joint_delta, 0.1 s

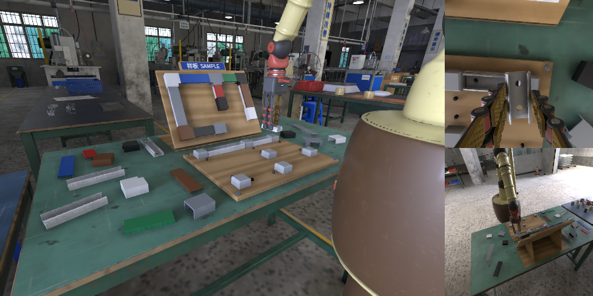R joints 21 17 38 96 -1 29 -12, 513 -190 88, 0 -1 -100, -15 -99 1, 35. Torso joints 287. Base. Camera 98 597 307, 61 -71 -36, -75 -66 2

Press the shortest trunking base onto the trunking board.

R439474517536509474584465 B500500500
